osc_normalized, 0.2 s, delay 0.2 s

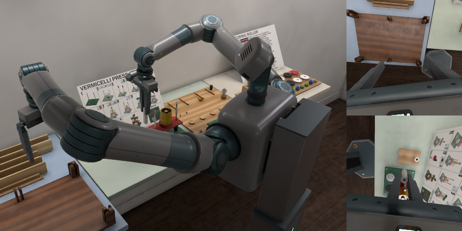R 564 6 210, 0 0 -100, 98 -22 0, 19. L 501 520 341, 0 0 -100, 0 -100 0, 128. Base. Camera -373 969 1080, 52 -65 -56, -77 -64 3

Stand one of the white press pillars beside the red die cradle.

[-0.001, -0.122, 0.039, 0.000, 0.000, 0.000, 0.82, 0.000, 0.000, 0.000, 0.000, 0.000, 0.000, -1.00, 0.000, 0.000, 0.000]
